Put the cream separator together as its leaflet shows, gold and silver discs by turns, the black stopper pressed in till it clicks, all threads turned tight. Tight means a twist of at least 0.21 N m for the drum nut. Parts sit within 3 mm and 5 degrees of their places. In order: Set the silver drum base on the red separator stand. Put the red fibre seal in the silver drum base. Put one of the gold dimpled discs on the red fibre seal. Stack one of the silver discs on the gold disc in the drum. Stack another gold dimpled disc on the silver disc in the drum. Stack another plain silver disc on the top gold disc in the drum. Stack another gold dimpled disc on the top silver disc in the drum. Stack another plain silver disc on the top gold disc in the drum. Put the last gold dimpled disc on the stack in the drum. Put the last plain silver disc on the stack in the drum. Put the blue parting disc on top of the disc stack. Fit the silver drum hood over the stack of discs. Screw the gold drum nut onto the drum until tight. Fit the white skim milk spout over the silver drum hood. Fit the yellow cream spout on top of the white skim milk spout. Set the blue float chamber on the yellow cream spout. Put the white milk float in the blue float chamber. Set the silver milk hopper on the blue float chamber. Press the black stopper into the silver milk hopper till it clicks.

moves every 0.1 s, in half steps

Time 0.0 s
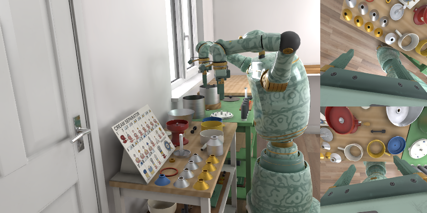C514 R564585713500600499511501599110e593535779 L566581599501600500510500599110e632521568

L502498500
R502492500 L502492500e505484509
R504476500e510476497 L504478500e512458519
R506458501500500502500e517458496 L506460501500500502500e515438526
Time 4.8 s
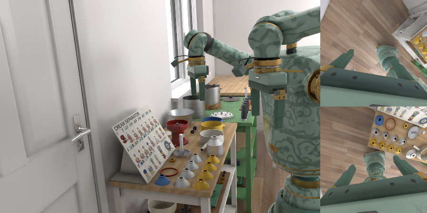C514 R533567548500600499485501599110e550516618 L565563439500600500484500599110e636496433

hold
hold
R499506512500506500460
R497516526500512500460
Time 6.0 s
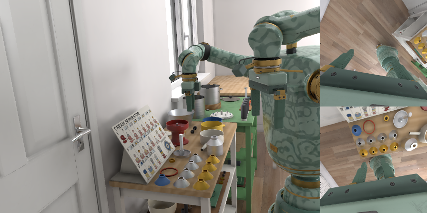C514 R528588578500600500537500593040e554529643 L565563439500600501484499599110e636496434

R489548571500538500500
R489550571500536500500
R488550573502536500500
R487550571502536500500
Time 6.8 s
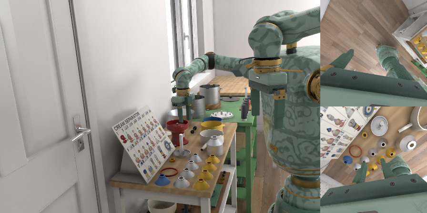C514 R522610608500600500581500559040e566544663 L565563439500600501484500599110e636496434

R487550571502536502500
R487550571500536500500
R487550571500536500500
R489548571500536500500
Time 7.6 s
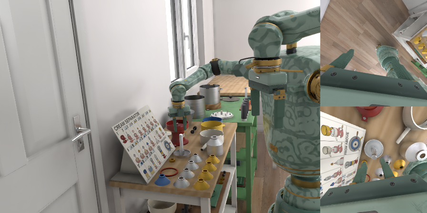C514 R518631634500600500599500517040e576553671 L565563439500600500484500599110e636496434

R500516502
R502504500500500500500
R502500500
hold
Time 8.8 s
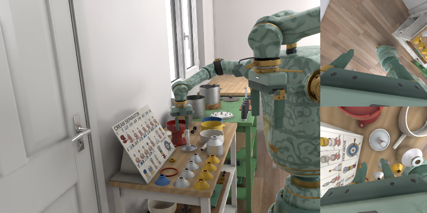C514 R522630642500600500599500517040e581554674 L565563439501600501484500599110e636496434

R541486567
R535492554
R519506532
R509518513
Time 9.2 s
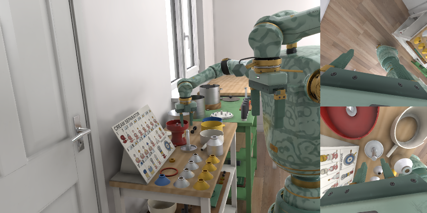C514 R528629651500600500599500516040e592555679 L565563439500600501484500599110e636496434

R502516502
hold
hold
hold
R502512500
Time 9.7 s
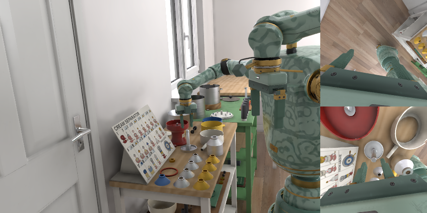C514 R528631652500600500599500516040e592555679 L565563439500600500484500599110e636496434

R502528502
R502544502
R502552502
R502546500
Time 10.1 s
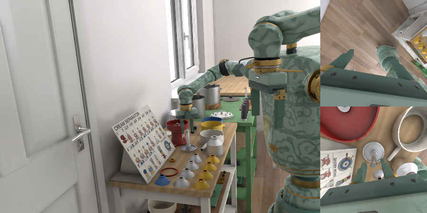C514 R529640652500600500599499516040e589557678 L565563439500600500484500599110e636496434

R502534500
R502518500
hold
R500500500
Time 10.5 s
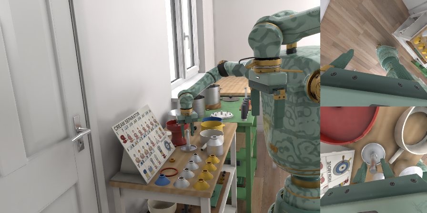C514 R529645652500600501599500516040e588558678 L565563439500600500484500599110e636496434

R500500500500502502460
hold
R500498500500500500500
hold
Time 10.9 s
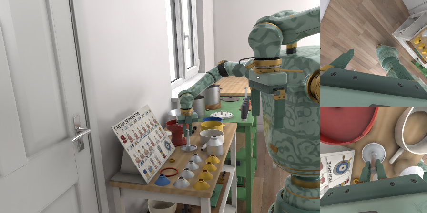C514 R529645652500600500599500515017e588558678 L565563439500600500484500599110e636496434

R500496500
R500484500
R500466500
R500438502
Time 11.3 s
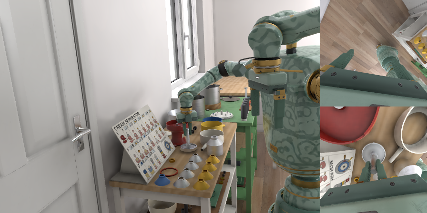C514 R529642652500600500599500515017e589557678 L565563439501600500484500599110e636496434

R500412504
R499398506
R497394510
R492392517
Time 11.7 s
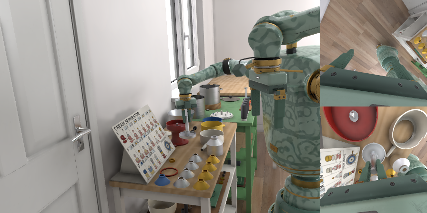C514 R528622653500600500599500515017e594555680 L565563439500600500484500599110e636496434

R489398529
R478422554
R470450577
R464482593
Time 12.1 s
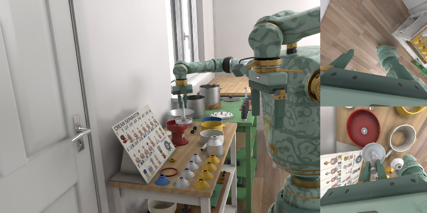C514 R524606664500600500599500515017e595553680 L565563439500600500484500599110e636496434

R462504597e479492494
R467514587e475490493
R473516572e475490493
R484520543
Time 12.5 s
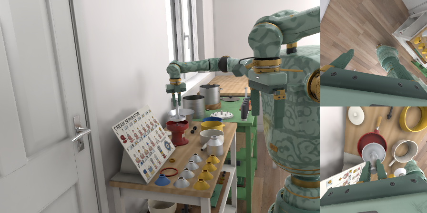C514 R518608682500600499599500515017e589551678 L565563439500600500484500599110e636496433

R494522517
R500516504
hold
hold
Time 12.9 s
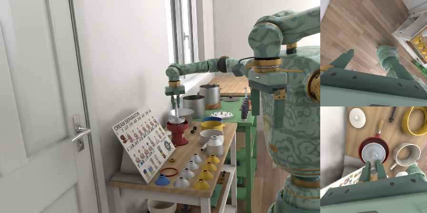C514 R517612685500600500599500515017e588552678 L565563439500600500484500599110e636496434

hold
hold
hold
R502496500
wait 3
R502506498
R502516498
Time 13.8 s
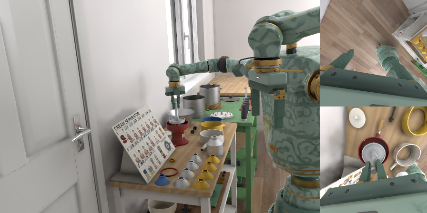C514 R517613684500600500599500515017e589552678 L565563439500600500484500599110e636496434

R502522498
R502520498
hold
hold
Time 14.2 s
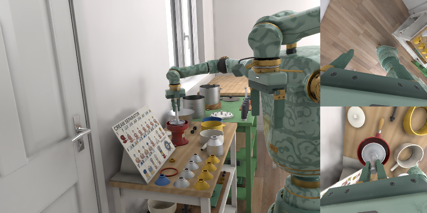C514 R517616684500600500599500515017e589553678 L565563439500600500484500599110e636496434

R500498500
hold
hold
R502502500
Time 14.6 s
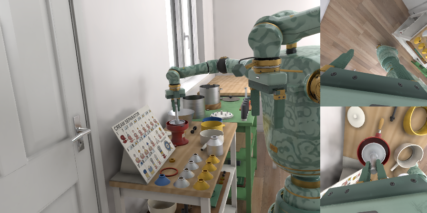C514 R517616684500600500599500515017e588553678 L565563439500600500484500599110e636496434

R502508500
R502510500
R500510498
hold
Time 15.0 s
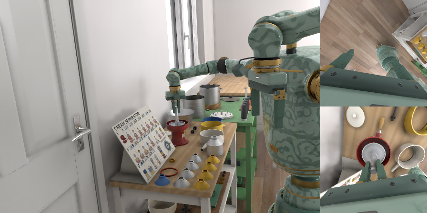C514 R517619684500600500599500515017e588553678 L565563439500600500484500599110e636496434

R502500500500500500523
hold
hold
R500500500
R500498500
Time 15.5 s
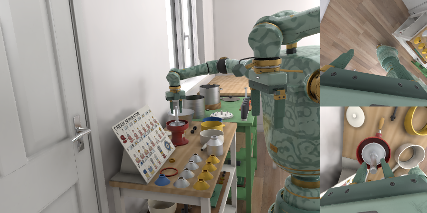C514 R517619684500600500599500515040e588553678 L565563439500600500484500599110e636496434

R500486500
R500470500
R502448498
R500434496
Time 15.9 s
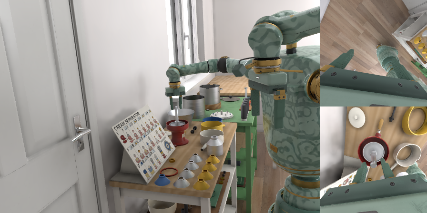C514 R517611684500600500599500515040e589552678 L565563439500600500484500599110e636496434

R499446490498502500500
R498470480
R494494465496504500500
R491510449494506499500
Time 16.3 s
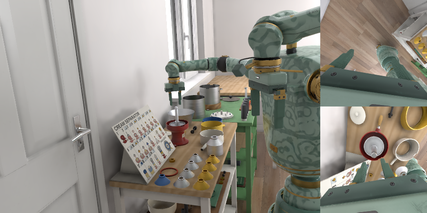C514 R516606680500600498599501514040e588551678 L565563439500600500484500599110e636496434

R489528429490512499500
R487540414486518499504
R486546404484520500500
R484546402484520500500
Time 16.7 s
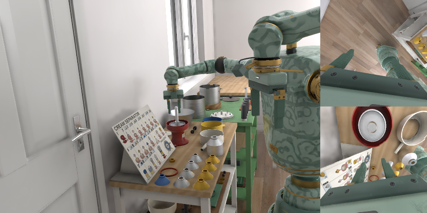C514 R513615660499599489600501500044e585552676 L565563439500600500484500599110e636496434

R484548400482518500500
R484548400482518502500e469506485
R484548400484518502500
R484546402484520502500
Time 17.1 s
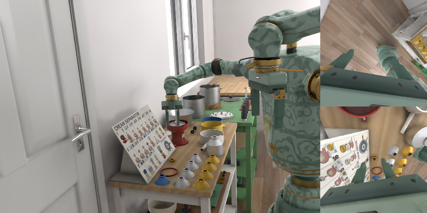C514 R509624642497598479599500489044e578554673 L565563439500600500484500599110e636496434

R484546402484520502500
R482546402485518505500
R480546401485518507500
R482546402483518506500
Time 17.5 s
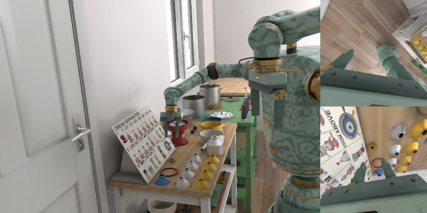C514 R505635618491594468596500473044e571559668 L565563439500600500484500599110e636496434

R482546402483518506500
R482546402485520507500
R480546401485520507500e464530462
R480546405485518507500e464530458
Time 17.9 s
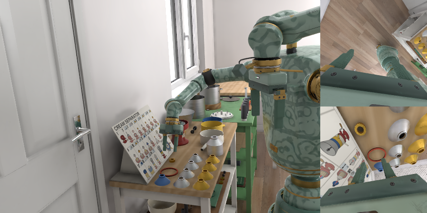C514 R501644600484591461592500462044e563565660 L565563439500600500484500599110e636496434

R483542414485516507500
R487538428487514505500
R490534457494510503500
R494530481
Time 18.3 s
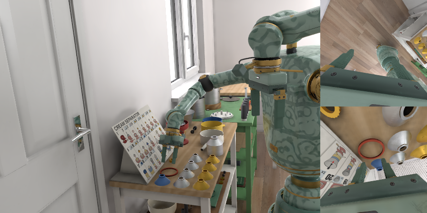C514 R498653585477587456588499453044e558572653 L565563439500600500484500599110e636496434

R498518496
R502506500500500502500
hold
hold
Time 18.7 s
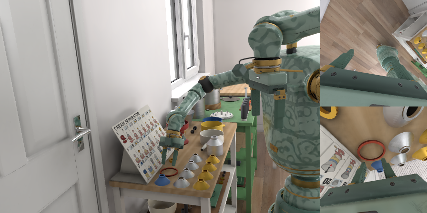C514 R498655585476587456588500452044e558573652 L565563439500600500484500599110e636496434

R500506500
R498516500
R498528500
R500536502
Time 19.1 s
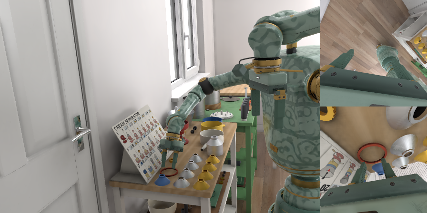C514 R498660585476587456588500453044e557575650 L565563439500600500484500599110e636496434

R502532500
R500522500
hold
R500502502498500500517
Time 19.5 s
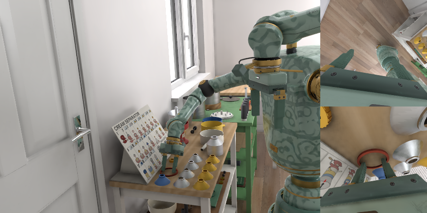C514 R497664585476587456588500453044e557578649 L565563439500600500484500599110e636496434

R502500502
hold
R502500502
hold
hold
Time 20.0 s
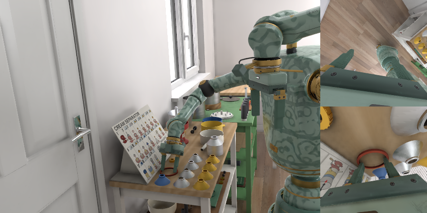C514 R498664585476586456588500453056e558579649 L565563439500600500484500599110e636496434

R502498500
R502486500
R500466500
R501438506
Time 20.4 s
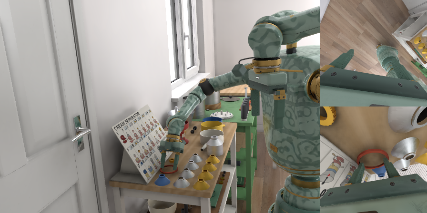C514 R498659585476586456588500453056e558577650 L565563439501600500484500599110e636496434

R503416514
R508414541
R512420564500500500500
R516432582
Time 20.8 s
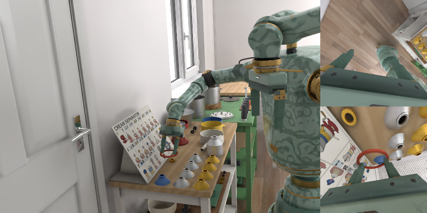C514 R499641595476586456588500452056e563568660 L565563439500600501484500599110e636496434

R517442592
R518448596
R518448596
R518448596
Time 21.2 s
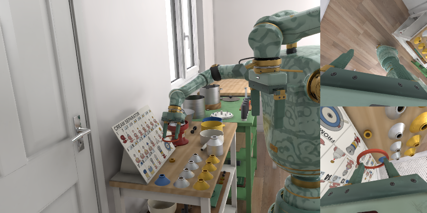C514 R503632613476586456588500452056e576562671 L565563439500600501484500599110e636496434

R518448598
R518448598
R518446596
R518448596
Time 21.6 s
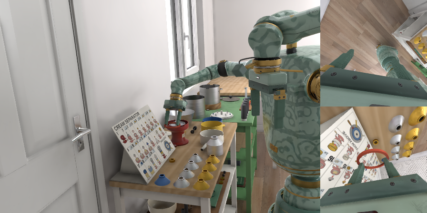C514 R507619636476586456588500452056e588557678 L565563439500600501484500599110e636496434

R518448598
R518446598
R518448596
R518450598
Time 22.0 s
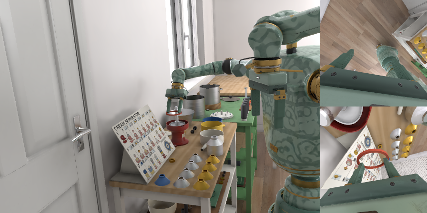C514 R511610654476586456588500452056e596555680 L565563439500600501484500599110e636496434

R518456600502500500500
R519464605
R520478603
R517508588
